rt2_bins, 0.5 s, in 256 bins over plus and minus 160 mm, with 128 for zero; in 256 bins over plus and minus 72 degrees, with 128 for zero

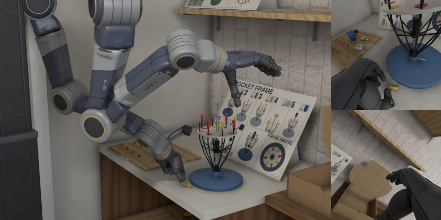R 380 -360 377, 57 -9 -82, 81 -14 57, 96, tips 15 -12 123, 21 106 124, 4 106 125, -13 107 122, -28 104 102. L 419 -56 24, 30 -27 -92, -67 -74 0, 8, tips 18 -30 106, 18 -62 108, 6 -43 74, -10 -40 66, -22 -39 60. Base. Camera -487 -1110 597, 60 76 -24, 78 -62 0

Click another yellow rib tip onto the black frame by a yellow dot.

0 128 128 128 128 128 128 0 128 128 128 128 128 128 128 128 128 128 128 128 128 128 128 129 127 121 128 128 128 234 128 127 128 128 128 128 128 128 128 128 128 128 128 128 128 128 128 128
